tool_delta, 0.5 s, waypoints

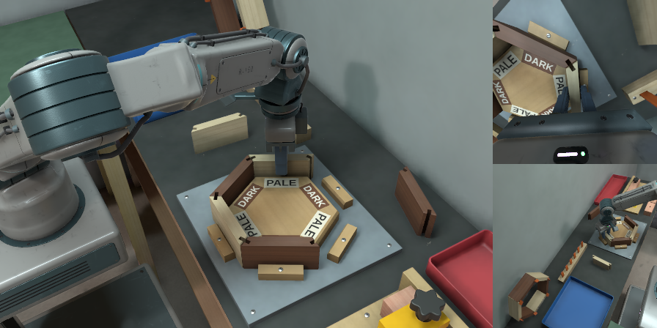R 24 607 656, 0 100 -1, 5 1 100, 22. Camera 654, -4 68 73, 100 7 0

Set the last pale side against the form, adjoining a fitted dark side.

R500500485499501500528
